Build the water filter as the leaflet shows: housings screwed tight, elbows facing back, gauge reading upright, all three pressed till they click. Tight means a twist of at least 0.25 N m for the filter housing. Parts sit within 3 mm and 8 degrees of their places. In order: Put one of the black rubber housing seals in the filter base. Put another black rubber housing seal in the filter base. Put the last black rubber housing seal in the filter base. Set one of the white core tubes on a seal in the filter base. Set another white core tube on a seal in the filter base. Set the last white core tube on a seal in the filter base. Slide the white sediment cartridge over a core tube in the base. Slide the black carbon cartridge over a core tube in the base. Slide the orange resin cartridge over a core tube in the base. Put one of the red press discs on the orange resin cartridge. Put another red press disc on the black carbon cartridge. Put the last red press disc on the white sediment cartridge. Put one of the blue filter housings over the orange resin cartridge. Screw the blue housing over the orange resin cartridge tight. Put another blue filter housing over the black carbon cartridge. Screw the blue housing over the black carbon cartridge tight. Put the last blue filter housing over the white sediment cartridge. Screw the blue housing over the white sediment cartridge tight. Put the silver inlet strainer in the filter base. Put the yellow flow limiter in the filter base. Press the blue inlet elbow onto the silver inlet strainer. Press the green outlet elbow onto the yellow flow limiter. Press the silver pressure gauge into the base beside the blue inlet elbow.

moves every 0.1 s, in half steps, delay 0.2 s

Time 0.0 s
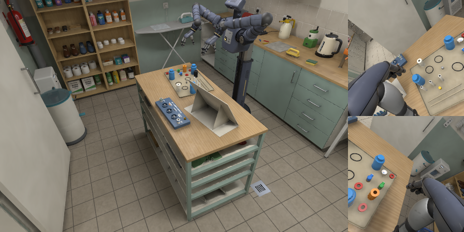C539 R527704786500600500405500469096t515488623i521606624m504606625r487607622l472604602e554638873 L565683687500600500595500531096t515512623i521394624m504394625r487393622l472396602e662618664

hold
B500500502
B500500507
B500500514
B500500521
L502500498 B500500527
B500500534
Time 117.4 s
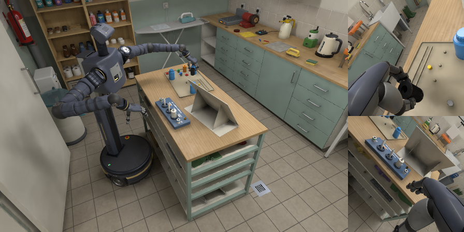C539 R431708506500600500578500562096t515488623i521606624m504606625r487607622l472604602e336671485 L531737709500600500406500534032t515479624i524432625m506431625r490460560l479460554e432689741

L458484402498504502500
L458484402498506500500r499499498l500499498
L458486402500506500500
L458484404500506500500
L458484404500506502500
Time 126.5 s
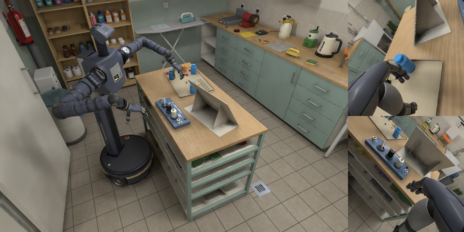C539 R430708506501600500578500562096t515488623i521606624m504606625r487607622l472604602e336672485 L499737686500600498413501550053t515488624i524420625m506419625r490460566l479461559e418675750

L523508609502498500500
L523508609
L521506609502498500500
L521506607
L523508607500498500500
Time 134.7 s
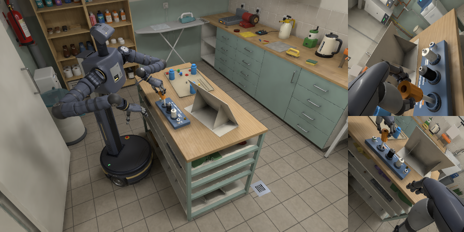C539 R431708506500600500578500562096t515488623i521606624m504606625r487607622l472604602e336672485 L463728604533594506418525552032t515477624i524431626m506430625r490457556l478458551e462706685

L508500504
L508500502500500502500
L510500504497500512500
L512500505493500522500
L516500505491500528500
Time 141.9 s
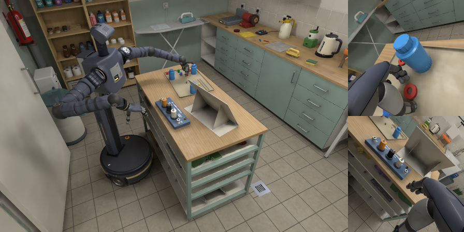C539 R431708506500600500578500562096t515488623i521606624m504606625r487607622l472604602e336672485 L520763744499600500471500404049t515485625i524421625m506422625r490460566l479461559e435697737

L500502498t500495500i500505500m500504501
L500504496
Lt500495500i500505500m500505500
Lt500495500i500505500m500506500
Lt500495500i500505500m500506500
Lt500495500i500505500m500505500
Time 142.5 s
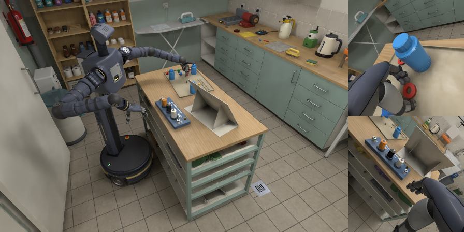C539 R430708506501600500578500562096t515488623i521606624m504606625r487607622l472604602e336672485 L520764744500600500471500404039t515481625i524427625m506426625r490460566l479461559e435697737

Lt500494500i500505500m500506500
Lt500499500i500505500m500506500
Lt500495499i500501500m500501499
L500498502t501490498i499502499m500502498r500500498l500500499
L500478500t501485497i499504499m500503498r500500497l500500497
L498452496500502498500i499505498m500505498r500500497l501500497
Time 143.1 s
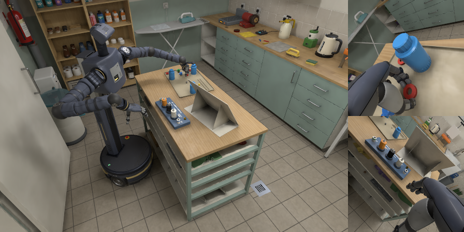C539 R430708506500600500578500562096t515488623i521606624m504606625r487607622l472604602e336672485 L520764744500600500471500404031t515478625i524432626m506433626r490460566l479461559e435697737

L491432478500508498500i499507498m500507498r500500497
L482430455500516500500r500500497l501499498
L473448431500526502500l500500498
L468472411500532502500t501487497r500500497l500500498
L464484404500536500500l500500498
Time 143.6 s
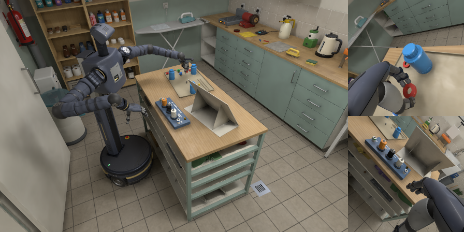C539 R430707506500600500578500562096t515488623i521606624m504606625r487607622l472604602e336672485 L517750737501600500463500407029t515476625i523432625m506432625r490460561l479460555e431690741

L464486402500536500500r500499497l500499498
L464486402498536502500e494488506
L463484400498536502500
L464484402500536500500r500499498l500499499
L464486402500536500500
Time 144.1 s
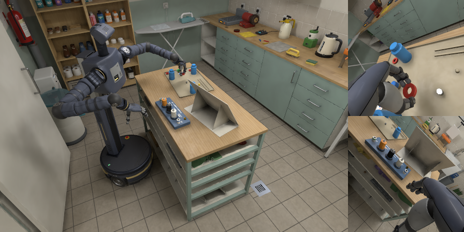C539 R430707506500600500578500562096t515488623i521606624m504606625r487607622l472604602e336672485 L508745711500600500434500425029t515476625i523432625m507432625r490459558l479459552e429688743

L464486402498536502500
L464484402498536502500r500498499l500499499
L464484402500536500500
L464484402500536500500
L466484401498536502500e533518470
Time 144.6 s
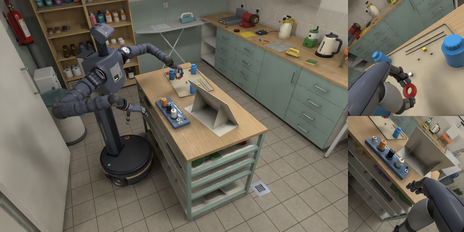C539 R431707506500600500578500562096t515488623i521606624m504606625r487607622l472604602e336672485 L497741684500600501413500451029t515476625i523432625m507432625r490457556l478458551e433692740

L464484404498534502500
L464484404500534500500
L464486402500536500500
L464486402500536500500
L464484402500536500500
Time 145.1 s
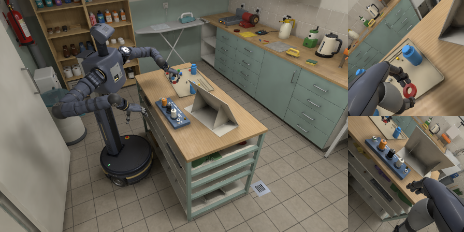C539 R431707506500600500578500562096t515488623i521606624m504606625r487607622l472604602e336672485 L487736658500600501402500482029t515476625i523432625m507432625r490457556l478458551e443699729

L464484404500536500500e543516438
L464484402498536502500e543512434
L464484402498536502500e541512428
L464484404500536500500e537514424
L464484406500534500500e535508424
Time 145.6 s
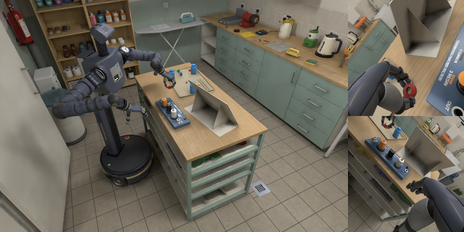C539 R430708506500600500578500562096t515488623i521606624m504606625r487607622l472604602e336672485 L477732631500600501401500516029t515476625i523432625m507432625r490457556l478458551e454704711

L466486411500532500500e531500427
L473488429498526500500
L482492451498518500500
L491496476
hold
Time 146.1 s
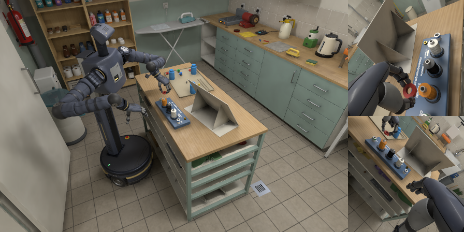C539 R431708506500600500578500562096t515488623i521606624m504606625r487607622l472604602e336672485 L469728608500600501410500543029t515476625i523432625m507432625r490457556l478458551e461705694

L500500500
L500500500500502500500
hold
hold
L496512498503500484500
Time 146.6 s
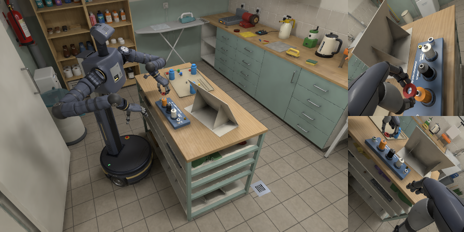C539 R431708506500600500578500562096t515488623i521606624m504606625r487607622l472604602e336672485 L468728606500600501411500545029t515476625i523432625m506432625r490457556l478458551e462705693

L490526498507500470500
L488534497508500466500
L488536497509500470500
L492530496505500482500
L498520500
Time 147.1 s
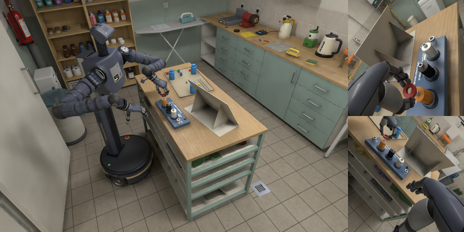C539 R430708506500600500578500562096t515488623i521606624m504606625r487607622l472604602e336672485 L467734606520598506412516546029t515476625i523432625m507432625r490457556l478458551e461708689

L502510502
L502504502
L502502504
L504500506
L506500502
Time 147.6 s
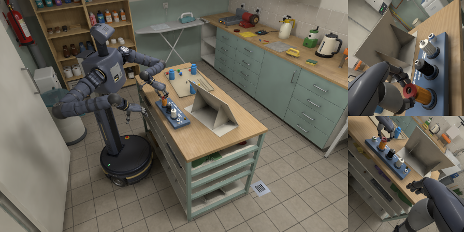C539 R431707506500600500578500562096t515488623i521606624m504606625r487607622l472604602e336672485 L467737606525596507413520546029t515476625i523432625m506432625r490457556l478458551e460709690

L508500496
L506500498496500508500
L504502504495500518500
L504506506491500524500
L504506504489500529500
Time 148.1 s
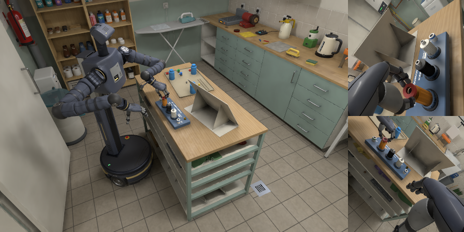C539 R431708506500600500578500562096t515488623i521606624m504606625r487607622l472604602e336672485 L468738606521598506412516545029t515476625i523432625m507432625r490457556l478458551e460709692

L504504502491500524500e497494522
L502502502495500516500t500487497i500506499
L500500500
hold
hold
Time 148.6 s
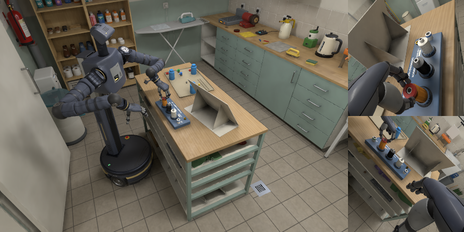C539 R431708506500600500578500562096t515488623i521606624m504606625r487607622l472604602e336672485 L468739607501600499411502545029t515476625i524432625m507432625r490457556l478458551e459708697

L500504500t500491498i499505499m499505498
L500508500t500497500i500502500m500502500
L500508500t500501500i500499500m500499500
Lt500502500i500498500m500498500
Lt500503500i500496500m500496500
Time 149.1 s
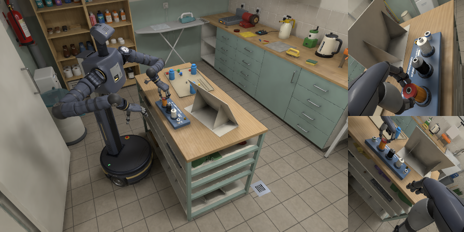C539 R431708506500600500578500562096t515488623i521606624m504606625r487607622l472604602e336672485 L468740606501600499411502545030t514477625i524432626m506432626r490457556l478458551e459709697

Lt500504500i500495500m500496500
Lt501507500i500491500m500491500r500502504l500502503
L500494500m500493500l501503505
L500474502t500503500r500502507l501503505
L502452508i499499500r500500504l501501504
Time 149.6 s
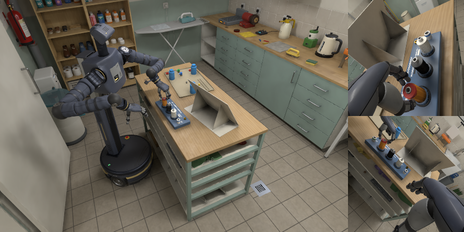C539 R431708506500600500578500562096t515488623i521606624m504606625r487607622l472604602e336672485 L468740606501600499411502545045t515484625i524424626m506424626r490458558l478459552e459709697

L512446536500496500500r500500502l500500504
L525456567500492502500r500500502
L534474589500490502500
L537490600500488500500r500500502e460468600
L539498604500486500500r500500502e451464602
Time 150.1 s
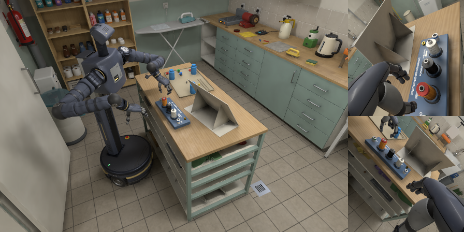C539 R430708506500600500578500562096t515488623i521606624m504606625r487607622l472604602e336672485 L472729616501600499409501541049t515485625i523421626m506421626r490459564l478461559e457702708

L539500602500488500500
L539500600500488500500r500501501
L539500600500488500500
L539500602500488500500
L539498604500486500500
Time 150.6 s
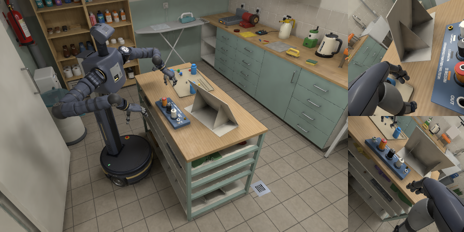C539 R430708506500600500578500562096t515488623i521606624m504606625r487607622l472604602e336672485 L483729644501600499405501530049t515485625i523421626m506421626r490460566l478461559e441693733

L539498602500486500500
L539500602502488500500
L539500600502488500500
L539498600500488500500
L539498602500486500500
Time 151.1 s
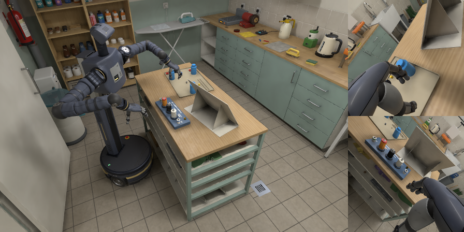C539 R430708506500600500578500562096t515488623i521606624m504606625r487607622l472604602e336672485 L493729672501600500402501519049t515485625i523421626m506421626r490460566l478461559e425680747

L539500602500486500500
L539500602500488500500
L539500602500488500500
L539500602500488500500
L539498602500486500500
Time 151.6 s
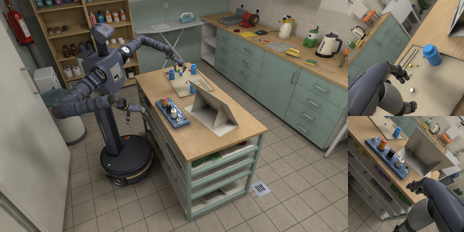C539 R430708506501600500578500562096t515488623i521606624m504606625r487607622l472604602e336672485 L504728699501600499400501507049t515485625i523421626m506421626r490460566l478461559e415672751

L537498602502486500500
L537500600502488500500
L539500600500488500500
L541500600500488500500
L539500602502486500500
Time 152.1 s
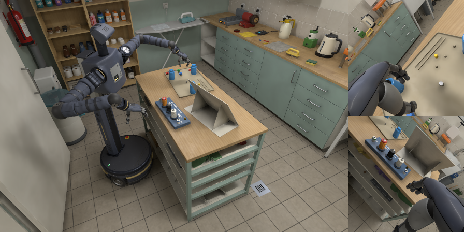C539 R430707506501600500578500562096t515488623i521606624m504606625r487607622l472604602e336672485 L514728727500600500400500496049t515485625i523421626m506421626r490460566l478461559e414671751

L539502602502486500500
L539508600500486500500
L536520596500486500500
L532546585502488500500e543530478
L527570569502492498500
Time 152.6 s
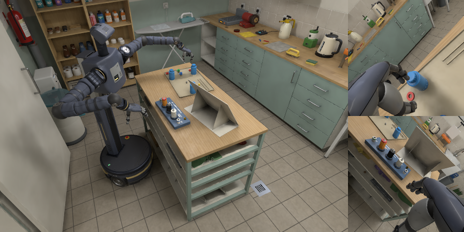C539 R430707506501600500578500562096t515488623i521606624m504606625r487607622l472604602e336672485 L525729754499600499401499483049t515485625i523421626m506421626r490460566l478461559e423679748

L520586545502496498500
L509596526502498500500
L504580510
L500556502
L500530500
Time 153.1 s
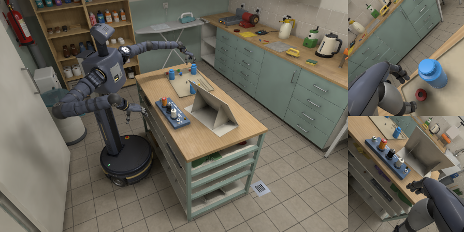C539 R431707506501600500578500562096t515488623i521606624m504606625r487607622l472604602e336672485 L530750768499600499402499478049t515485625i523421626m506421626r490460566l478461559e432688741

hold
hold
hold
L500516498
L500534498
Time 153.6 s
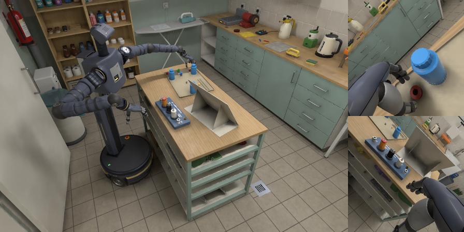C539 R431708506500600500578500562096t515488623i521606624m504606625r487607622l472604602e336672485 L530756768500600500402500478049t515485625i523421626m506421626r490460566l478461559e433690740

L500538498
L502530500
L500516500
hold
hold
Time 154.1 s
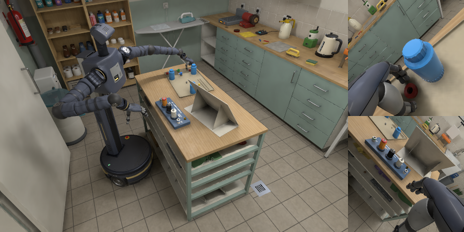C539 R431708506500600500578500562096t515488623i521606624m504606625r487607622l472604602e336672485 L531763768500600500402500478049t515485625i523421626m506421626r490460566l478461559e435694738

hold
L500502500t500495500i500504500m500505500
L502506498t500494500i500505500m500506500
Li500506500m500506500
Lt500495500i500506500m500506500
L500502500t501494500i500506500m500506500
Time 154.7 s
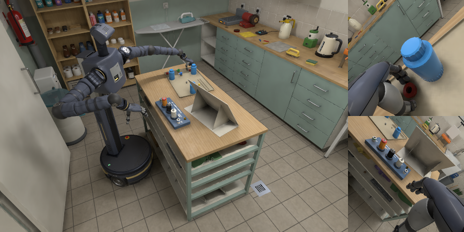C539 R430708506500600500578500562096t515488623i521606624m504606625r487607622l472604602e336672485 L531764768500600500402500478041t514482625i523425626m506426626r490460566l478461559e435694738

Li500506500m500506500
Lt500493500i500506500m500506500
Lt500497499i500502499m500501499
Lt501492498i500503499m500502499r500500499
L500498500t501487497i500504499m500504498r500500497l501500498
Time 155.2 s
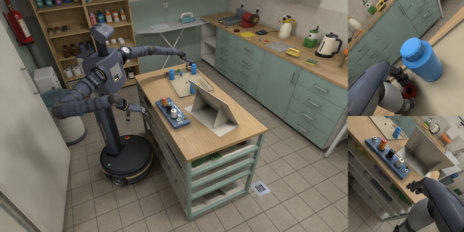C539 R430708506501600500578500562096t515488623i521606624m504606625r487607622l472604602e336672485 L530763768500600500402500478030t515478625i524433626m506433626r490460566l478461559e435694738

L500476500t501485497i499506499m500506498
L500448502r500500497l501499497
L498416502i499507498m500507498r500500497
L498398498t501491498i499505498m500505498l500500498
L495394486t501490498r500500497l500500498
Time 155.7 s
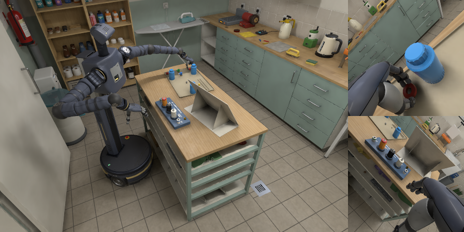C539 R431708506500600500578500562096t515488623i521606624m504606625r487607622l472604602e336672485 L531756768500600500402500478029t515476625i524432626m507432626r491460562l479460556e432689741

L491404468500502500500t501490498i499504499l500500498
L483432439500506500500t501489498r500500497l500499498
L474464411500510500500t501488497i500505499m499506498r499499498l500499498
L469486395498512502500t501487497i500506499l500499498
L469494393498514502500t501487497i499507499r500499499
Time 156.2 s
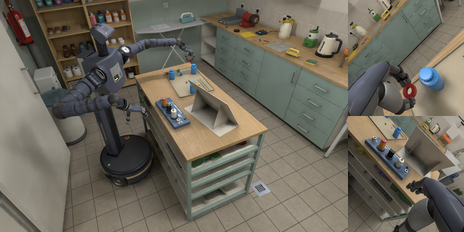C539 R431708506500600500578500562096t515488623i521606624m504606625r487607622l472604602e336672485 L528733758500600501402500481029t515477625i523432625m507433625r491460558l479459553e423679748

L469500393498514500500m500507498r500499499l500499499
L469500393498512500500
L469498393498512502500r500499499
L469498393500512500500
L469498393500512500500
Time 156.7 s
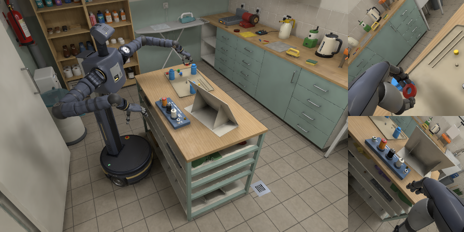C539 R431708506500600500578500562096t515488623i521606624m504606625r487607622l472604602e336672485 L519732730500600500400500492029t515476624i524433626m506433625r490459557l478458551e418675750

L469498393498512500500r499498499
L471498393498512502500
L471498393500512502500
L469496393500512500500e533518484
L469496393500512500500
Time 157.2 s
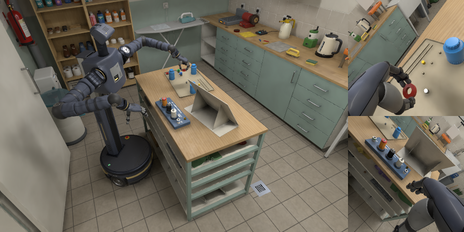C539 R430707506500600500578500562096t515488623i521606624m504606625r487607622l472604602e336672485 L511731701500600500400500503029t515476624i524433626m506433625r490457556l478458551e422678748

L469496395500512500500
L469500395498512502500
L469498393498512502500
L469498393500512500500t501489498i499506498m500506498
L469498393500512500500t501490498i499505498m500505498
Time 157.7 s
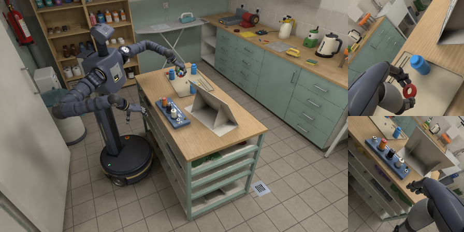C539 R430707506500600500578500562096t515488623i521606624m504606625r487607622l472604602e336672485 L502730672500600500401500514029t515476624i524433626m506433625r490457556l478458551e433686741

L469498393500512500500t501489498i499506498m500506498
L469496393500512500500t501490498i500505499m500505498
L469496393500512500500m500505499
L469498395500512500500e555524421
L469498395500512500500t500490498e552518416
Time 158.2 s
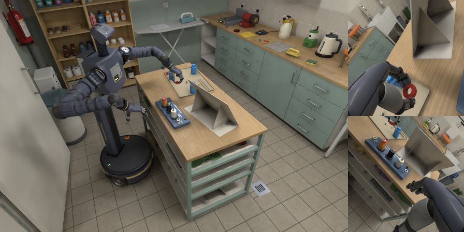C539 R431707506500600500578500562096t515488623i521606624m504606625r487607622l472604602e336672485 L494729643500600500403500525029t515477625i524433625m506433625r490457556l478458551e449696724

L469498393500512500500e548518410
L469498393498512500500e542518406
L469496393498512500500e536514404
L469496395500512500500e530510401
L469496397500512500500e524506401
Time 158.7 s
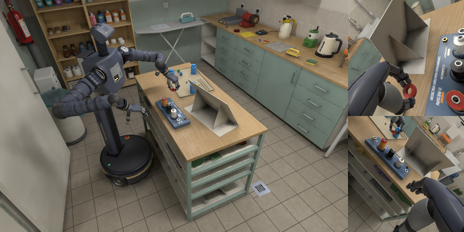C539 R431708506500600500578500562096t515488623i521606624m504606625r487607622l472604602e336672485 L486729614500600500407500536029t515477624i524433625m506432626r490457556l478458551e461701699

L472498403500510500500e518502407
L476498423500508500500
L483498445498506500500
L493500472
hold
